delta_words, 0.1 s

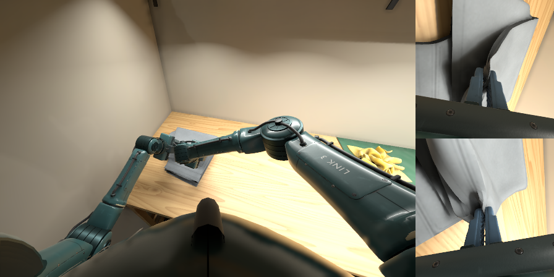R -28 533 424, 26 77 59, 31 -64 70, 4. L -166 533 464, 25 77 59, 32 -64 70, 8. Base. Head 0 45. Camera 1411, 0 71 71, 100 0 0

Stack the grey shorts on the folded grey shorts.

R left 5 down 11 near 10 tipnear 2 close 4 L left 5 down 12 near 13 tipnear 2 close 4 E500500
